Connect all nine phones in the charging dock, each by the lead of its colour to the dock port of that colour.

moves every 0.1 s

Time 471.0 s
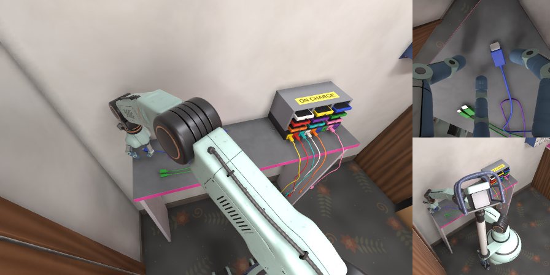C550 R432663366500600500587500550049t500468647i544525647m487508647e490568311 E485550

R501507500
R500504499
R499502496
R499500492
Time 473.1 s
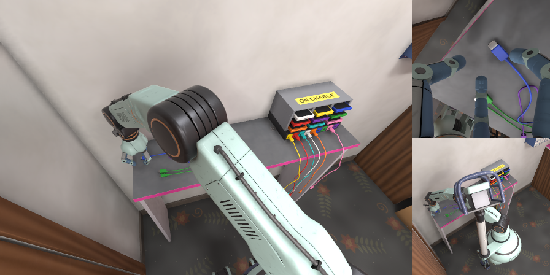C550 R432659355500600500587500550050t500468647i544525647m487508647e491557305 E485550

Ri491495502
Ri492496503
Ri492496502
Ri490494501
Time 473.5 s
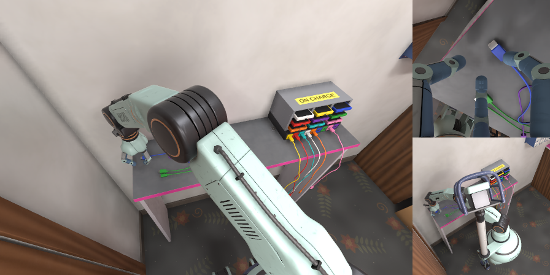C550 R432659355500600500587500550043t500468647i535520649m487508647e491557305 E485550

Ri489493500
Ri489493499
Ri488493498
Ri488494498
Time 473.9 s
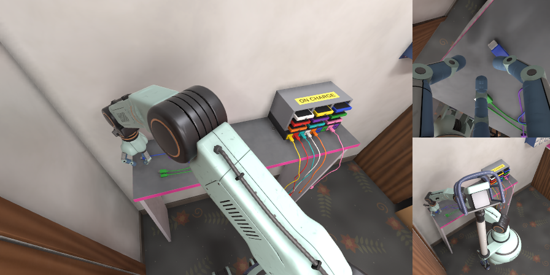C550 R432659355500600500587500550032t500468647i521512648m487508647e491557305 E485550

hold
hold
hold
hold
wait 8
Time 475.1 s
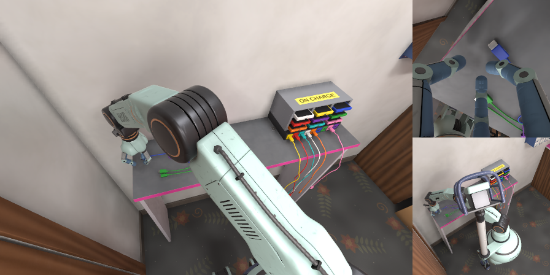C550 R432659355500600500587500550026t500468647i513508647m487508647e491557305 E485550

R502500509500508500500
R505500518500515500500
R506501522500517500500
R506501520500516499500
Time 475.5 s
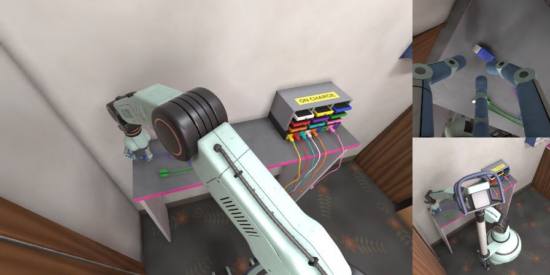C550 R434659361500600500594500534026t500468647i513508647m487508647e492560308 E485550

R503500512500510499500
hold
R500500500
hold
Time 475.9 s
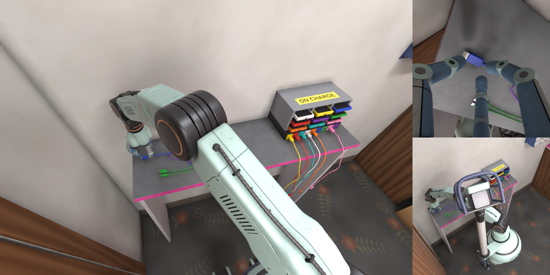C550 R435659365500600500597500525026t500468647i513508647m487508647e492563309 E485550

R500501500
R500506500
R501511500500501500500
R501510501
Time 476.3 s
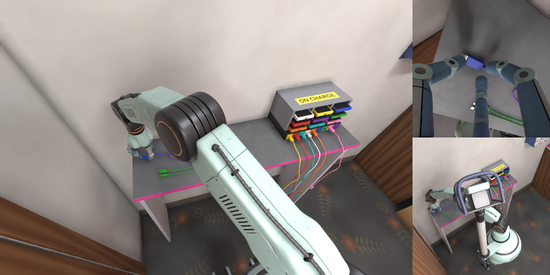C550 R435662365500600500597500525026t500468647i513508647m487508647e491564310 E485550

R500507501
R500505500
R500504500
R500503500
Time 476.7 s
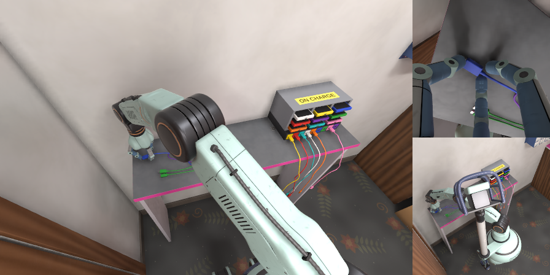C550 R435664365500600500597500525026t500468647i513508647m487508647e491565310 E485550

Rt500501499
R500502500
Rt500502499
hold
Rt500502500
Rt500502501
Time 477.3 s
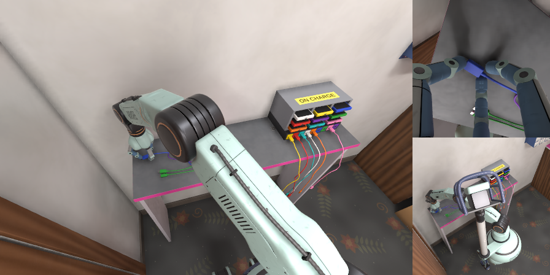C550 R435665365500600500597500525025t500469646i513508647m487508647e491565310 E485550

Rt500501502
hold
Rt500499501
Rt500498501
Rt500496500
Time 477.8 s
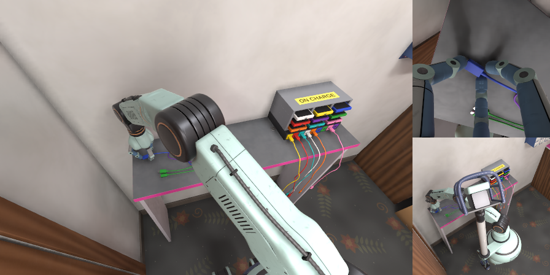C550 R435664365500600500597500525025t500469647i513508647m487508647e491565310 E485550

Rt500496499
Rt500496498
Rt500498498
Rt500502500i489493496m511493496
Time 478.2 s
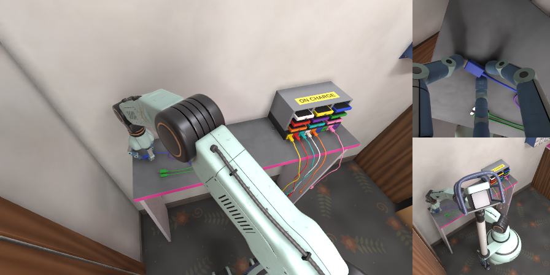C550 R435665365500600500597500525028t500465646i513508647m487508647e491565310 E485550

Rt500504501i484490493
Rt500505501m514492494
Rt500507501m516491492
Rt500509500m517491491
